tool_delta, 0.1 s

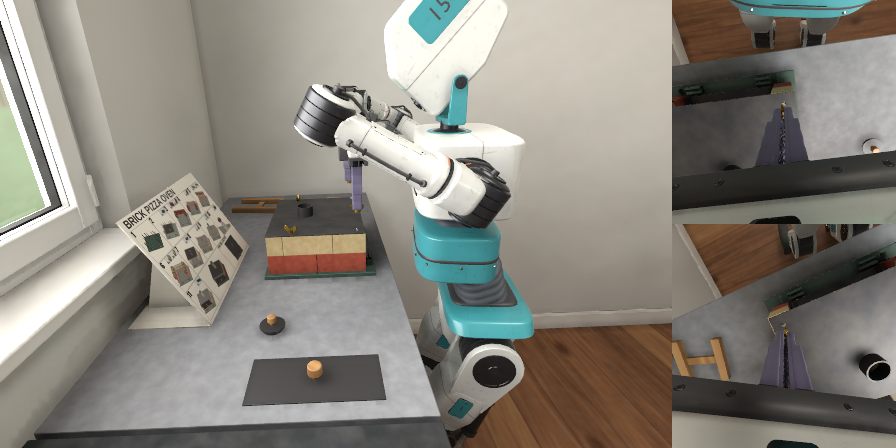R 35 312 1198, 0 100 0, -50 0 -87, 3. L 45 317 923, 0 100 0, 4 0 -100, 3. Base. Camera 521, -1 37 93, 100 3 0

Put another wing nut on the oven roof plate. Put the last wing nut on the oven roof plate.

R503497504501500497497 L500500500500500500497
